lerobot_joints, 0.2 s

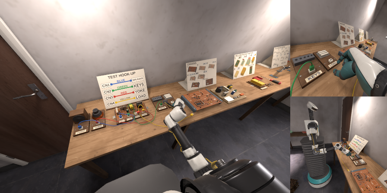R joints -1 21 102 -26 -57 82, 492 -427 113, 52 -8 -85, 44 -83 35, 12, tips 15 28 124, 15 66 125, 7 43 73, -10 40 65, -22 40 58. Torso joints 387. Base. Head -20 42. Camera 77 -33 694, 69 -25 -68, -34 -94 0
{"j1.pos": -1.0, "j2.pos": 21.2, "j3.pos": 102.4, "j4.pos": -26.0, "j5.pos": -56.6, "j6.pos": 81.6, "grip.pos": 12, "thumb_x.pos": 15.3, "thumb_y.pos": 27.8, "thumb_z.pos": 124.3, "index_x.pos": 14.8, "index_y.pos": 65.7, "index_z.pos": 125.4, "middle_x.pos": 6.6, "middle_y.pos": 43.3, "middle_z.pos": 72.8, "ring_x.pos": -9.9, "ring_y.pos": 40.2, "ring_z.pos": 65.0, "little_x.pos": -22.0, "little_y.pos": 40.1, "little_z.pos": 58.3, "t1.pos": 386.5, "forward.pos": 0.0, "left.pos": 0.0, "turn_left.pos": 0.0, "pan.pos": -19.9, "tilt.pos": 42.1}

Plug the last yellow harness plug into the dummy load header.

{"j1.pos": -4.0, "j2.pos": 28.6, "j3.pos": 105.3, "j4.pos": -18.6, "j5.pos": -56.2, "j6.pos": 67.9, "grip.pos": 12, "thumb_x.pos": 15.7, "thumb_y.pos": 27.6, "thumb_z.pos": 124.5, "index_x.pos": 15.2, "index_y.pos": 65.9, "index_z.pos": 125.3, "middle_x.pos": 5.7, "middle_y.pos": 43.6, "middle_z.pos": 73.7, "ring_x.pos": -9.9, "ring_y.pos": 40.2, "ring_z.pos": 65.3, "little_x.pos": -21.0, "little_y.pos": 39.2, "little_z.pos": 59.3, "t1.pos": 386.5, "forward.pos": 0.0, "left.pos": -0.1, "turn_left.pos": 0.0, "pan.pos": -19.9, "tilt.pos": 42.0}
